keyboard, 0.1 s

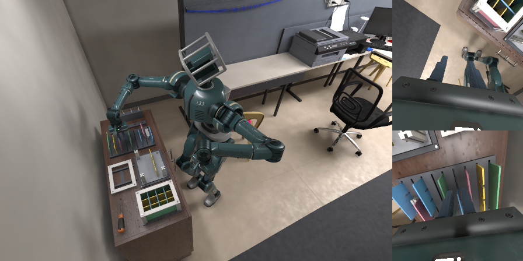R -504 1049 938, 0 100 0, -93 0 -38, 18. L 28 897 558, 0 100 0, -67 0 75, 44. Base. Camera 1975, 0 72 69, 100 1 0

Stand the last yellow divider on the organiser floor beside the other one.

R> a19 f1 w11
